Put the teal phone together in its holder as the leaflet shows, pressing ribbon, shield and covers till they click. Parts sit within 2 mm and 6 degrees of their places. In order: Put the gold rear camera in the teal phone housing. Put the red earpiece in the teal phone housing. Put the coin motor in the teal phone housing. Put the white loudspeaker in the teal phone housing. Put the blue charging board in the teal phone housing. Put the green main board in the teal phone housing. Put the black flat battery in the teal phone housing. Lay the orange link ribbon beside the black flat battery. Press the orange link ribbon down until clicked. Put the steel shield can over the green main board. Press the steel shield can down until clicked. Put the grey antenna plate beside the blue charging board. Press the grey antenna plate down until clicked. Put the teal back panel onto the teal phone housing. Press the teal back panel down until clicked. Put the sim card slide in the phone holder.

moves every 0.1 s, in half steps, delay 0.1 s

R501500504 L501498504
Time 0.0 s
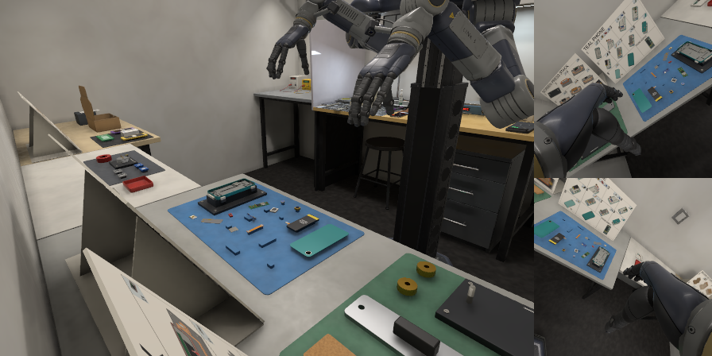C522 R520515505500600500418500443096t515488623i521606624m504606625r487607622l472604602e599504500 L554532415500600500582500557096t515512623i521394624m504394625r487393622l472396602e635532428

Rm500498500
Ri498500500m500481499r500489501l500498501
Ri496500500m500456485r500458494l502476507
Ri495500500m502444462r502436467l506446496
Rm502458456r503448447l507438468
Ri498500500m502481468r502475456l504461454
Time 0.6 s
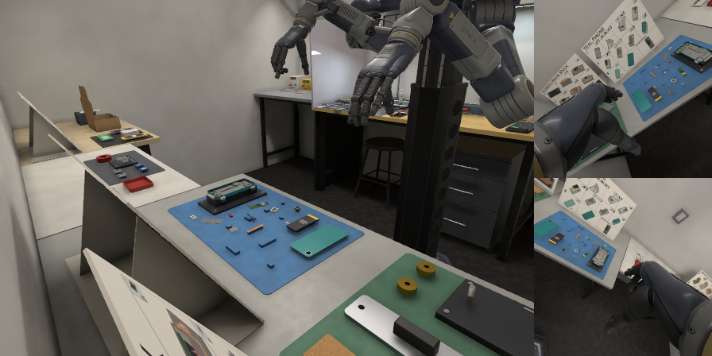C522 R520515505500600500418500443076t515488623i517605624m505553600r488551604l476564606e599504500 L554532415500600500582500557096t515512623i521394624m504394625r487393622l472396602e635532428

Rl502488462
Rm500499493
Rm500500495r500501495l501501494
R500498502l500500498
R496492503498502502500
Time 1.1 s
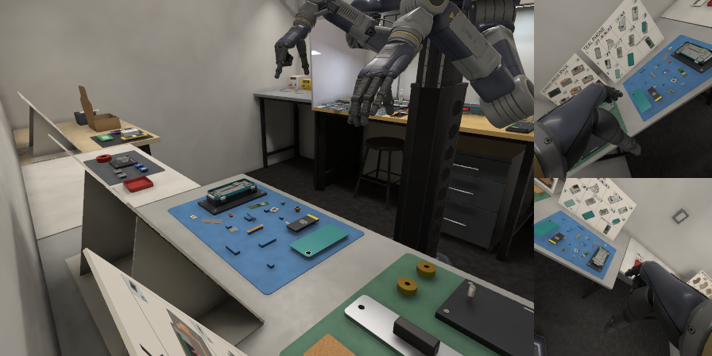C522 R520515505500600500418500443072t515488623i516605624m506543575r490540568l479539560e599504500 L554532415500600500582500557096t515512623i521394624m504394625r487393622l472396602e635532428

R488484504495502505500e488504498
R480474503493504509500e476508500
R474464502492506511500e470512500
R470456502490506516500e464512501 L500498502
R466446503489506520500e458514502
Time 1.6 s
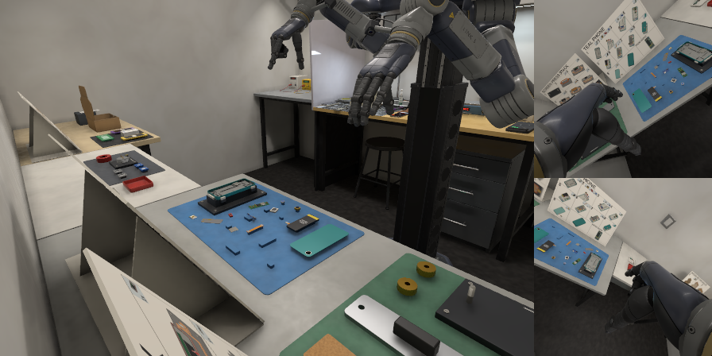C522 R514508505492600495416491447072t515488623i516605624m506544574r490540566l478539560e595505500 L554532415500600500582500557096t515512623i521394624m504394625r487393622l472396602e635532428

R464438503487506522500e446516506
R462432504485506524500e437518511
R464428503488504526500e433520514
R468424503490504526500e428522519
R474424500490502528500e425524525
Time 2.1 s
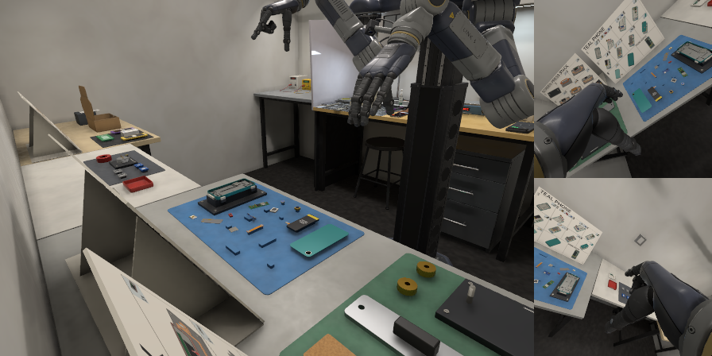C522 R504492505472595486418469453072t515488623i516605624m506544574r490540566l478539560e580509502 L554532415500600500582500557096t515512623i521394624m504394625r487393622l472396602e635532428

R479430497494498527500e425526529
R485438492498496527500e421526538
R488448486500494524500e420528546
R493464481505492521500e421528556
R497484478511492517500e424528564
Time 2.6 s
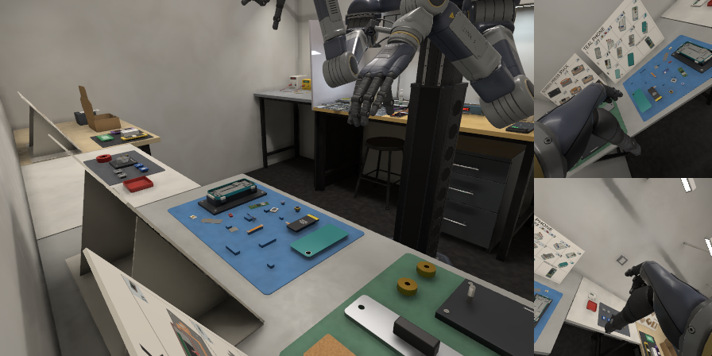C522 R498473501448584482430447452072t515488623i516605624m506544574r490540566l478539560e559515511 L554532415500600500582500557096t515512623i521394624m504394625r487393622l472396602e635532428

R498502476514488514500e429528569
R496514470518482512500e429522577
R495518468520476509500e429512583
R496522470522470509500e436504584
R498528474521466507500e442498587
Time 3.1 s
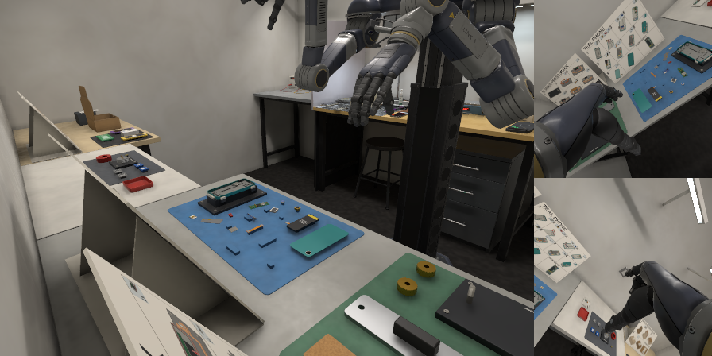C522 R496475493441580488446449433072t515488623i516605624m506544574r490540566l478539560e539521531 L554532415500600500582500557096t515512623i521394624m504394625r487393622l472396602e635532428

R501536480520464501500e450494586
R502546488521466495500e458492585
R503556495521470491500e466492584
R505564505520472485500e472492585
R506568515519474481500e478492584
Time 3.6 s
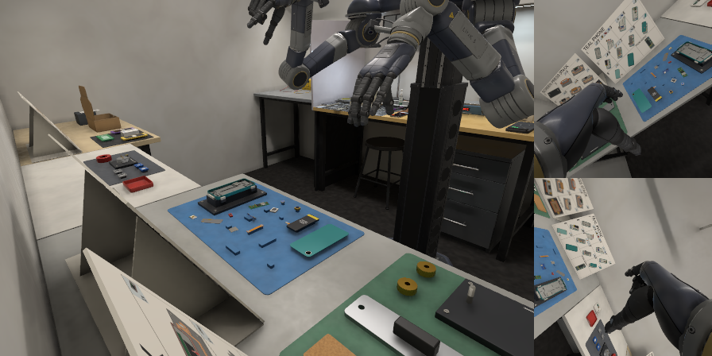C522 R496489489447584489468468411072t515488623i516605624m506544574r490540566l478539560e526519554 L554532415500600500582500557096t515512623i521394624m504394625r487393622l472396602e635532428

R509570523517478477500e486492581
R512568529514482474500e491492578
R513564532512486472500e496492571
R513560536510488472500e500492567
R515554536508492473500e503492562
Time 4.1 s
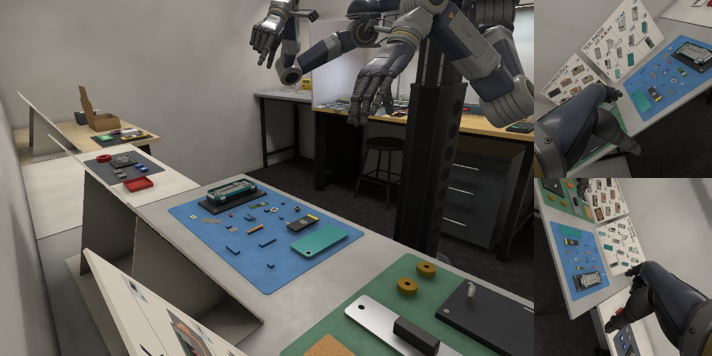C522 R499508496470595495479488403072t515488623i516605624m506544574r490540566l478539560e522517576 L554532415500600500582500557096t515512623i521394624m504394625r487393622l472396602e635532428

R515546534506494473500e506494552
R515540532504496475500e507492546
R515534530505498477500e506494540
R512524525503498481500e505494532
R511518519502498486500e505496523
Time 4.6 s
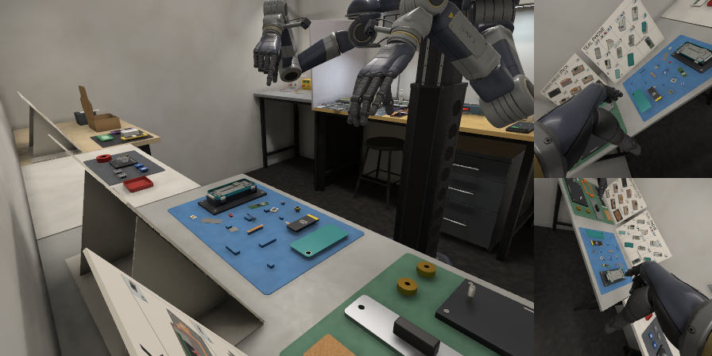C522 R504520504491600499481497402072t515488623i516605624m506544574r490540566l478539560e524515591 L554532415500600500582500557096t515512623i521394624m504394625r487393622l472396602e635532428

R508512515501500490500e504496516
R505508509501500494500e501498508
hold
hold
hold
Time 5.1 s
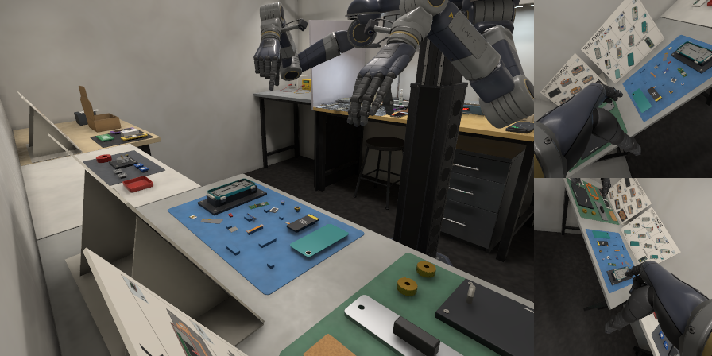C522 R505523507500600500482500402072t515488623i516605624m506544574r490540566l478539560e525515595 L554532415500600500582500557096t515512623i521394624m504394625r487393622l472396602e635532428

hold
hold
R505498503
hold
R504498501
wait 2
R502520502t500502501i500498501 L527496508
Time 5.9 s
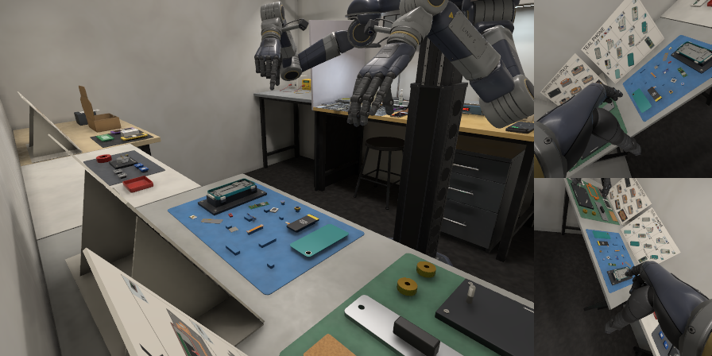C522 R506523507500600500482500402072t515488623i516605624m506544574r490540566l478539560e525515595 L554532415500600500582500557096t515512623i521394624m504394625r487393622l472396602e635532428

R502540502t500510501i500490501 L555490516
R502544502t500512501i500489501 L576486523
R502536502t500513501i499487499 L589486527
R502522502i499487490 L595486528e559510501
Ri500486483 L595484528e575492489
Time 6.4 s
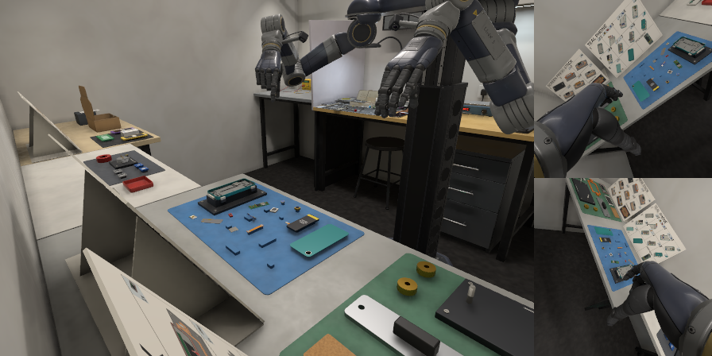C522 R506533508500600500482500402051t515502627i515591624m506544574r490540566l478539560e528521596 L572529420499600500582501557096t515512623i521394624m504394625r487393622l472396602e642536430

Rt500501497i501489484 L578488523e571484488
Rt500505493i502490491 L557492516e553484490
Rt500510486i501490498 L530496510e529490494
Rt500511484i501488500 L509498505
Rt501510487i501490500
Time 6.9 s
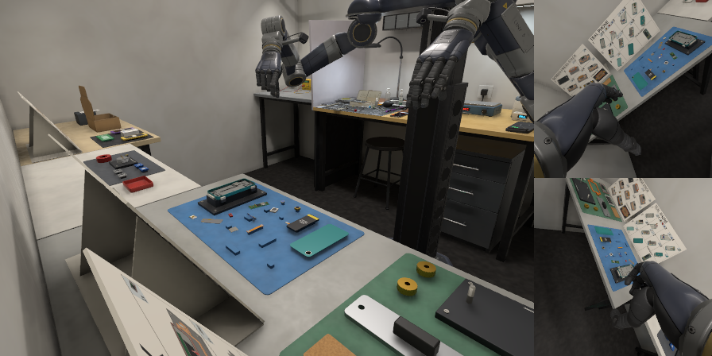C522 R506533508500600500482500402031t516512616i517571608m506544574r490540566l478539560e528521597 L587527425500600500582500557096t515512623i521394624m504394625r487393622l472396602e658534428

Rt501509494i501495500
Rt501510498i500497500
Rt501511500
Rt501509500i500499500 L504498501
Rt500499499i500497499 L504496501
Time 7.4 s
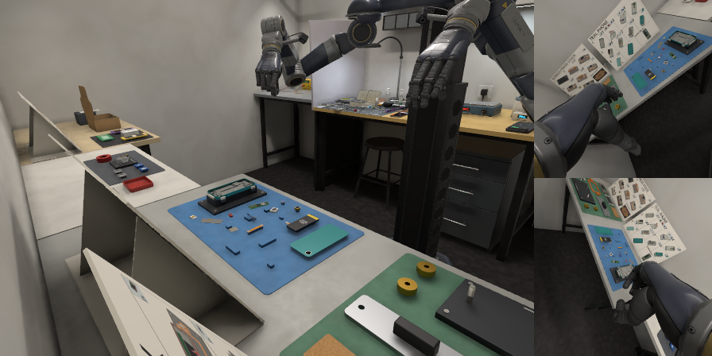C522 R506533508500600500482500402013t517525607i518564608m506543574r490540566l478539560e528521597 L587527425500600500582500557096t515512623i521394624m504394625r487393622l472396602e658534427

Rt501504497i502491496m500500498r500500497l501500498
Rt500501500i500499500m500500501r500500499l501500500 L502498502
Ri499502501m500500501 L502500502
Rt500501501i499505502r500500501l500500501
R502504500 L502504502
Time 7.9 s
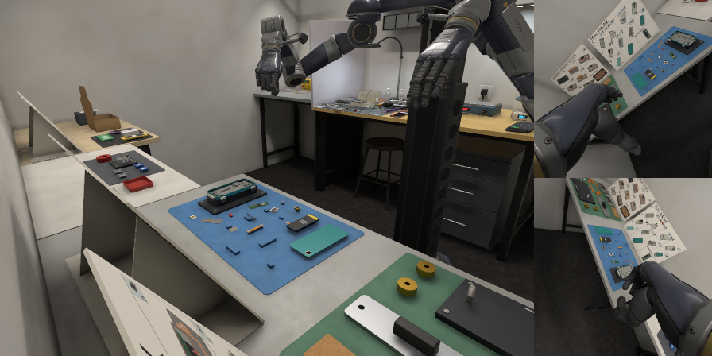C522 R506533508500600500482500402007t517530606i518562608m506543574r490540565l479539559e528521597 L587527425500600500582500557096t515512623i521394624m504394625r487393622l472396602e658534427

R502516500e498512500 L502514502e500516500
R502532502e498530500 L502530502e498532498
R500544502e500544500 L500544502e500544502
R500548502e502546500 L500550500e503548506
R502548502e502544500 L502548500e503548506
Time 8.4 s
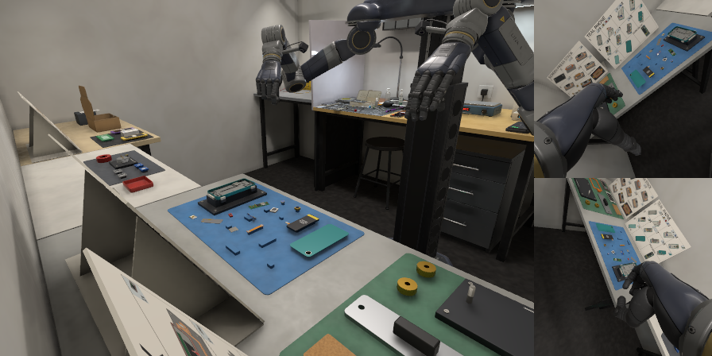C522 R506541507500600500482500402007t518531606i518563608m506543574r490540566l479539559e529527597 L587535425500600500582500557096t515512623i521394624m504394625r487393622l472396602e659540428

R502540502e500542498 L502540502e500542502
R502536502e500538498 L502536502e498538498
R502534502e498536498 L502534502e497536496
R502526502e493532497 L502526502e495530491
L502512502e495514491
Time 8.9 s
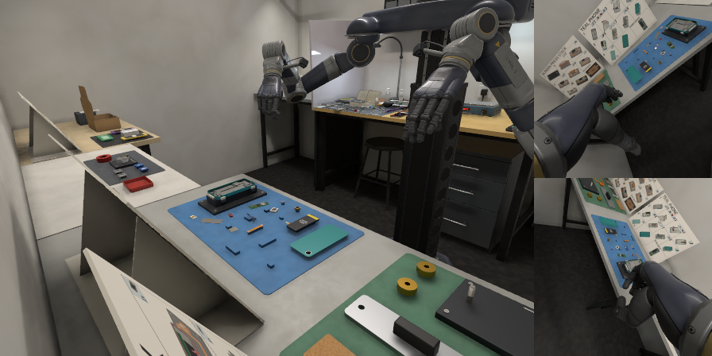C522 R506551508500600500482500402007t518531606i518563608m506543574r490540566l479539559e529539597 L587545425500600500582500557096t515512623i521394624m504394625r487393622l472396602e659552429

hold
hold
hold
hold
hold
B505502501
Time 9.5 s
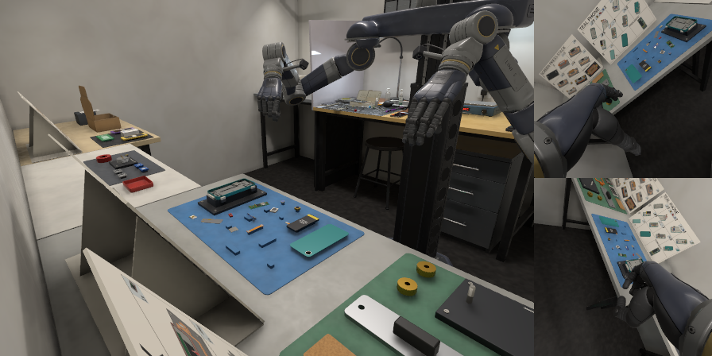C522 R506553508500600500482500402007t518531606i518563608m506543574r490540566l479539559e528541597 L587547425500600500582500557096t515512623i521394624m504394625r487393622l472396602e658554427

B512505502
B521509503
B530512504
R499502494 B537515505
B543518506
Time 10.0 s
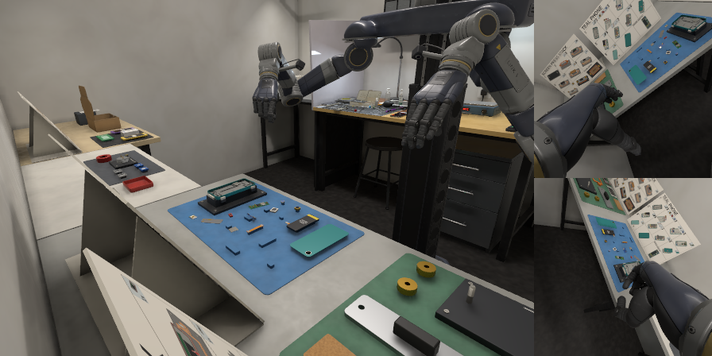C522 R502553501500600500483500402007t518531606i518563608m506543574r490540566l479539559e523541588 L585546419500600500582500557096t515512623i521394624m504394625r487393622l472396602e654554420

B549520507
B553522507
B555523507
B556524508
L502498502 B556524508
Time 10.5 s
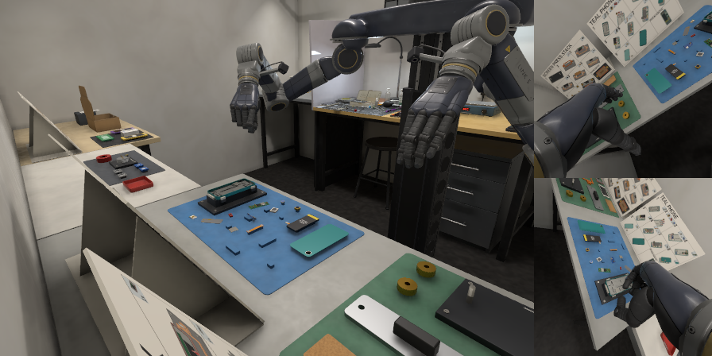C522 R486553470500600500485500401007t518531606i518563608m506543574r490540566l479539559e506541560 L571547391500600500580500559096t515512623i521394624m504394625r487393622l472396602e642554396

B555523508
B552521507
B548519507
B542517506
B535515505
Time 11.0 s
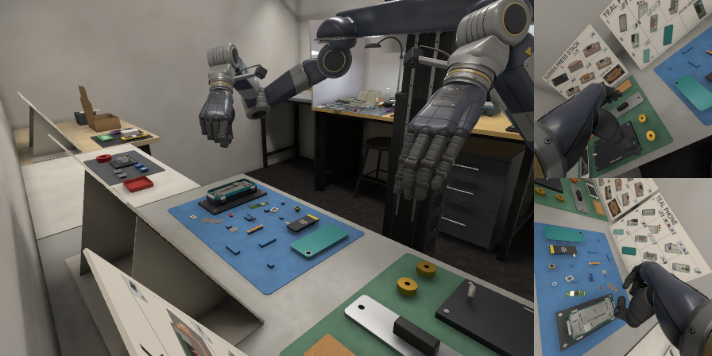C522 R471553439500600500488500401007t518531606i518563608m506543574r490540566l479539559e488541530 L558547362500600500579500562096t515512623i521394624m504394625r487393622l472396602e629554369

B528512504
B520508503
B512505502
hold
hold
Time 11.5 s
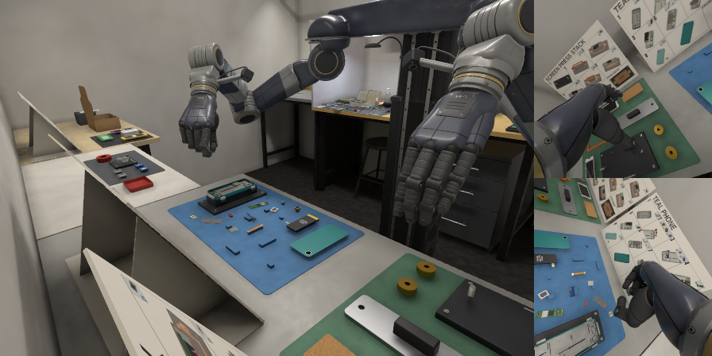C522 R465553424500600500490500401007t518531606i518563608m506543574r490540566l479539559e480541515 L552547348500600500578500563096t515512623i521394624m504394625r487393622l472396602e623554356

hold
hold
hold
hold
hold
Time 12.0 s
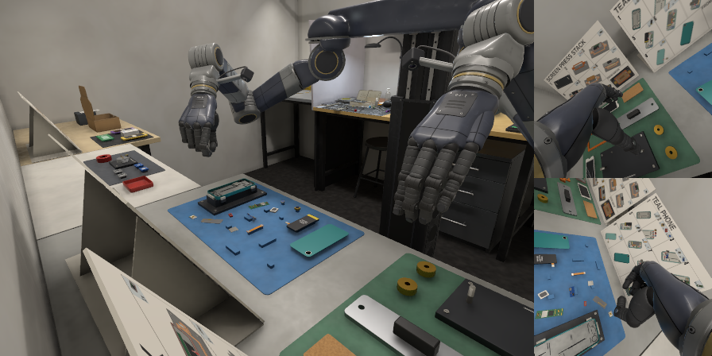C522 R465553424500600500490500401007t518531606i518563608m506543574r490540566l479539559e480541515 L553546348500600500578500563096t515512623i521394624m504394625r487393622l472396602e623554356

hold
hold
hold
hold
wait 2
R527498504500508500500
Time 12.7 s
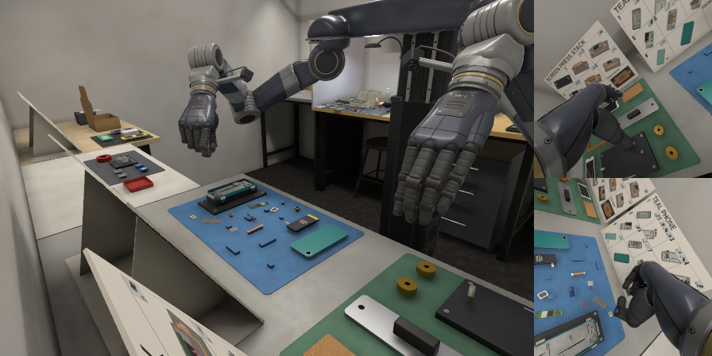C522 R465553424500600500490500401007t518531606i518563608m506543574r490540566l479539559e480541515 L552547348500600500578500563096t515512623i521394624m504394625r487393622l472396602e623554356

R553498506500516500500
R574500507500522500500
R586500509500526500500
R595498510500528500500
R596498510500528500500e495500482
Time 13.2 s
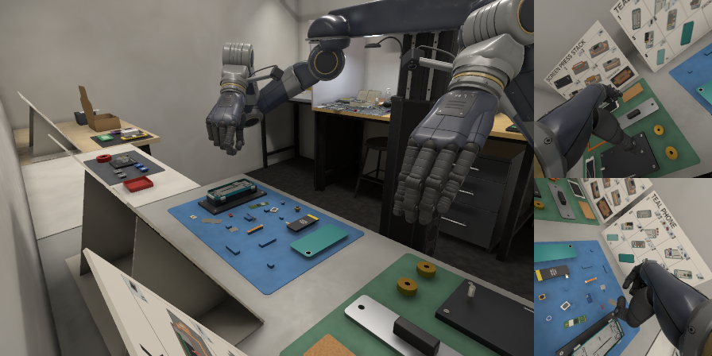C522 R479553425500600500474500403007t518531606i518563608m506543574r490540566l479539559e482544516 L552546348500600500578500563096t515512623i521394624m504394625r487393622l472396602e623554356

R598500510500528500500e487492468
R598502510500530500500
R595516510500530498500e481482438
R584534510502530498500e471460444
R558562508502530498500e482470460
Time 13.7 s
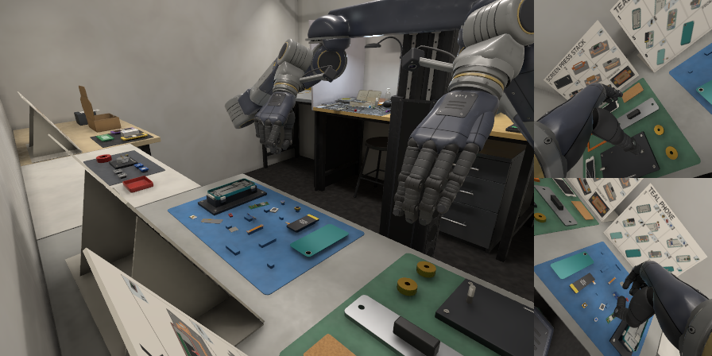C522 R506554428499600500449499414007t518531606i518563608m506543574r490540566l479539559e479542505 L552547348500600500578500563096t515512623i521394624m504394625r487393622l472396602e623554356

R529584504500530500500e503510481
R512594502500530498500e518538499
R505594503500530498500e523542505
R502582502500526500500e521536503
R500564502500518502500e517526504
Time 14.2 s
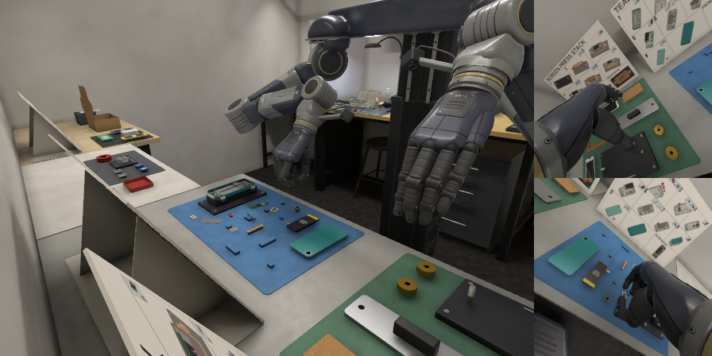C522 R514579429500600500425500434007t518531606i518563608m506543574r490540566l479539559e480545501 L552547348500600500578500563096t515512623i521394624m504394625r487393622l472396602e623554356

R500542502500510500500e509514507
R500524502
R502512502
R502508502
hold
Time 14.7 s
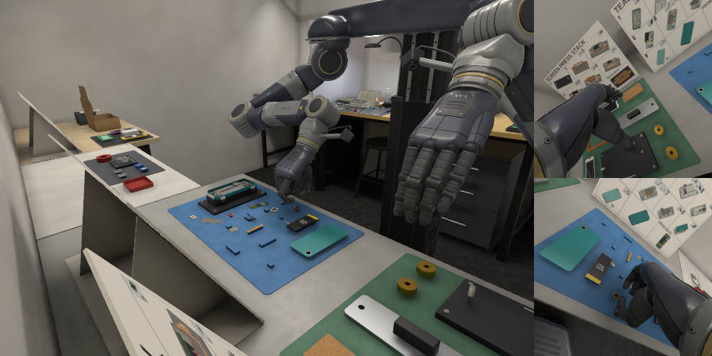C522 R514588429500600500421500439007t518531606i518563608m506543574r490540566l479539559e482549502 L552547348500600500578500563096t515512623i521394624m504394625r487393622l472396602e623554356

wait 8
R498500502
hold
hold
hold
R500512502500492500500
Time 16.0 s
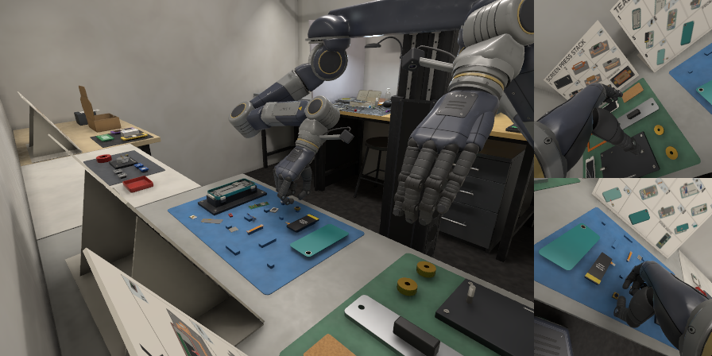C522 R514588429500600500421500439007t518531606i518563608m506543574r490540566l479539559e482549502 L552547348500600500578500563096t515512623i521394624m504394625r487393622l472396602e623554356

R501524504500486500500
R501524504498490500500
R500516502
hold
hold
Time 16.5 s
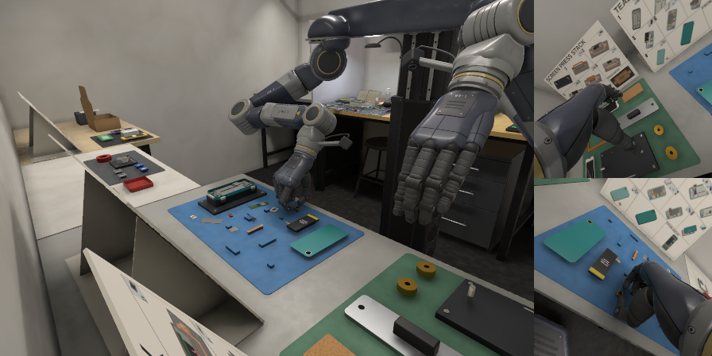C522 R514593429500600500425500434007t518531606i518563608m506543574r490540566l479539559e482547506 L552547348500600500578500563096t515512623i521394624m504394625r487393622l472396602e623554356

hold
Rt500505500i500495500
hold
Ri501495500
Ri501495500
Ri501495500
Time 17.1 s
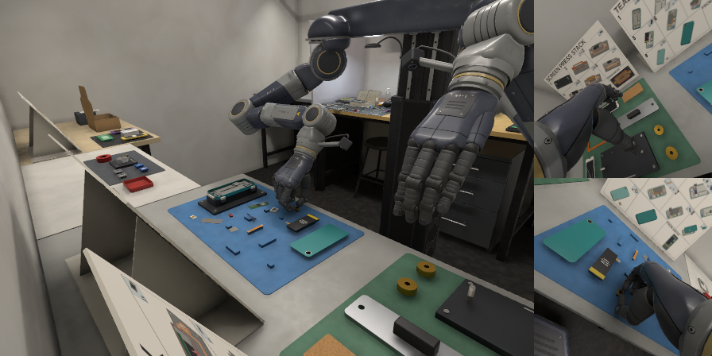C522 R514593429500600500425500434001t518535606i518559608m506543574r490540566l479539559e482547506 L552547348500600500578500563096t515512623i521394624m504394625r487393622l472396602e623554356

Rt500498499i500499499
Rt500500498i500499498m500500498r500501498l500500498
Rt500502498i500497498m500500497r500500497
R500496502m500500497l501500497
R500488502t500502500m500500497r500500497l501501498
